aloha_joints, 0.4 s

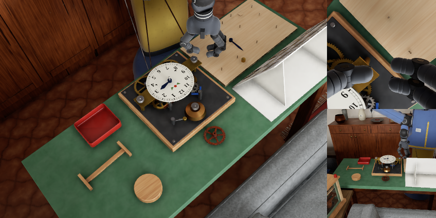R joints 126 31 -118 123 -67 21 119, 625 -107 938, 0 -1 -100, 50 87 0, 22, tips 0 -23 159, 15 21 160, -15 21 160. Torso joints 550. Camera 1396 -489 1929, -52 13 -84, 39 91 -10
[2.198, 0.533, -2.051, 2.148, -1.174, 0.368, 2.081, 0.15, 0.000, -0.023, 0.159, 0.015, 0.021, 0.160, -0.015, 0.021, 0.160, 0.550]

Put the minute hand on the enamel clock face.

[2.147, 0.385, -2.015, 2.153, -1.106, 0.328, 1.850, 0.15, 0.000, -0.023, 0.159, 0.015, 0.021, 0.160, -0.015, 0.021, 0.160, 0.551]
